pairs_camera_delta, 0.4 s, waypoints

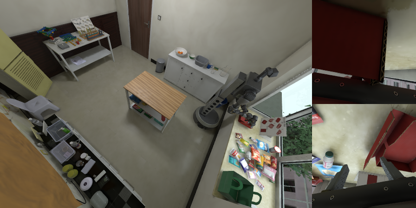R 1545 348 1714, 30 63 71, 10 -76 64, 80. L 1696 205 1955, 54 76 36, 57 -65 51, 8. Base. Camera 2180, 12 -54 -83

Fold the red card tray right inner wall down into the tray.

R: position x=-28 y=+52 z=+12 rotation rx=+3.8 ry=+12.5 rz=+23.5 | L: position x=-2 y=+5 z=+9 rotation rx=-0.3 ry=+0.3 rz=+0.0 grip=-7
